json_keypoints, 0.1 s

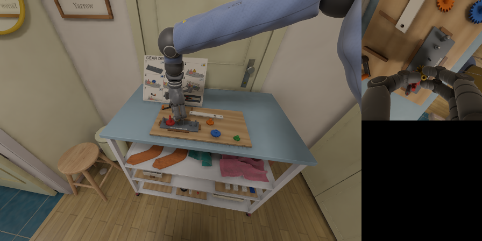R 667 138 70, -2 -3 -100, -85 -53 3, 0, tips 0 -13 158, 15 10 160, -15 7 159. Base. Camera 139 14 525, 74 15 -66, 19 -98 0
{"arm": {"points": [669.5, 141.4, 190.2, 675.8, 143.7, 69.9, 658.8, 133.1, 70.5], "thumb": [0.0, -12.5, 158.1], "index": [15.2, 10.3, 160.3], "middle": [-15.2, 7.2, 159.2]}, "base": [0.0, 0.0, 0.000]}

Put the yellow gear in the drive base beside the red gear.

{"arm": {"points": [669.8, 140.1, 185.0, 676.3, 142.5, 64.8, 658.7, 132.0, 65.4], "thumb": [0.0, -10.0, 156.7], "index": [15.2, 6.9, 158.4], "middle": [-15.2, 7.6, 159.4]}}
